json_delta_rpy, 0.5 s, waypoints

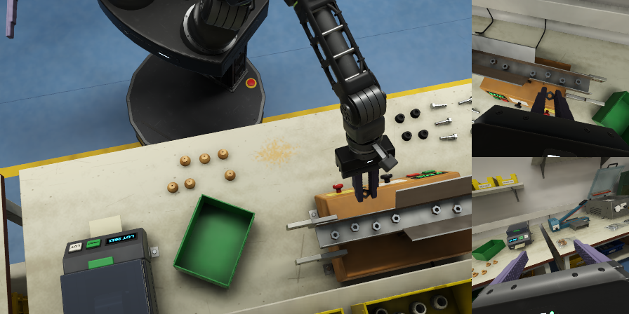R 450 -260 280, 81 51 -28, 54 -84 4, 110. L 299 729 282, 22 40 -89, 74 -67 -12, 20. Camera 704 634 1337, -28 -17 -94, -54 84 1

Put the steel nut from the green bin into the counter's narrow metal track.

{"right": {"position": {"x": 0.3, "y": 0.6, "z": 0.1}}, "left": {"position": {"x": -57.0, "y": 121.7, "z": -2.5}, "rotation": {"roll": 1.1, "pitch": 0.5, "yaw": -3.3}, "grip": 0.12}}
